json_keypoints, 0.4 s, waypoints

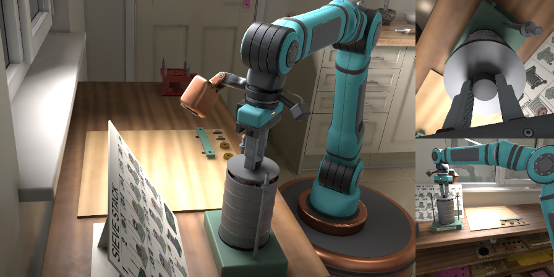R 698 435 232, 0 0 -100, 80 61 0, 29. Camera 1098 1099 647, -37 -82 -44, -93 37 7
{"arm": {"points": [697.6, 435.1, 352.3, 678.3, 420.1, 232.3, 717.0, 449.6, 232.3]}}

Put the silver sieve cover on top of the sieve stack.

{"arm": {"points": [697.0, 434.1, 344.0, 681.3, 421.9, 224.0, 712.8, 445.8, 224.0]}}
